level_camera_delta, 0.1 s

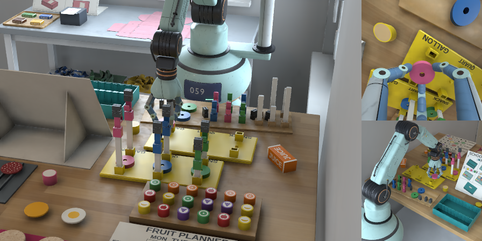R -36 792 1514, -2 100 0, 97 2 -24, 47, tips 0 -31 146, 28 16 146, -27 16 146. Base. Camera 862, 1 46 89, 100 -1 0

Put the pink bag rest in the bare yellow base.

R501510492499500500485t500510497i487493496m514492495 B500500500
